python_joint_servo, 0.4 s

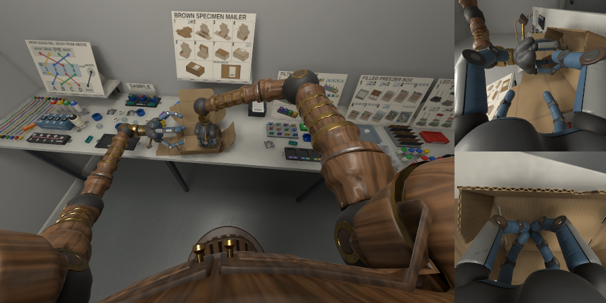R joints 14 87 -114 84 89 -65 28, 690 28 15, 1 0 -100, 74 68 0, 11, tips 0 -15 173, 16 0 173, -1 16 174, -16 0 174. L joints 53 45 -69 69 129 -86 -47, 701 167 146, -6 -100 -5, -69 8 -72, 120, tips 0 70 177, 70 0 179, 0 -70 179, -67 -7 178. Torso joints 381. Base. Head -8 56. Camera 103 -8 764, 56 -8 -82, -14 -99 0
right.servo_j([0.247, 1.521, -1.994, 1.463, 1.558, -1.141, 0.487])
right.gripper.move(0.011)
right.move_thumb(0.000, -0.015, 0.173)
right.move_index(0.016, 0.000, 0.173)
right.move_middle(-0.001, 0.016, 0.174)
right.move_ring(-0.016, 0.000, 0.174)
left.servo_j([0.927, 0.780, -1.213, 1.207, 2.244, -1.493, -0.822])
left.gripper.move(0.120)
left.move_thumb(0.000, 0.070, 0.177)
left.move_index(0.070, 0.000, 0.179)
left.move_middle(0.000, -0.070, 0.179)
left.move_ring(-0.067, -0.007, 0.178)
torso.move(0.381)
base.move(0.000, 0.000, 0.000)
head.move(-0.138, 0.969)

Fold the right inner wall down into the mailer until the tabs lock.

right.servo_j([0.243, 1.507, -2.002, 1.451, 1.556, -1.135, 0.481])
right.gripper.move(0.029)
right.move_thumb(0.000, -0.024, 0.179)
right.move_index(0.024, 0.000, 0.178)
right.move_middle(0.000, 0.024, 0.178)
right.move_ring(-0.024, 0.000, 0.178)
left.servo_j([0.909, 0.795, -1.224, 1.207, 2.213, -1.479, -0.803])
left.gripper.move(0.129)
left.move_thumb(0.000, 0.076, 0.178)
left.move_index(0.072, 0.000, 0.179)
left.move_middle(0.000, -0.072, 0.179)
left.move_ring(-0.089, 0.001, 0.176)
torso.move(0.379)
base.move(0.000, 0.000, -0.001)
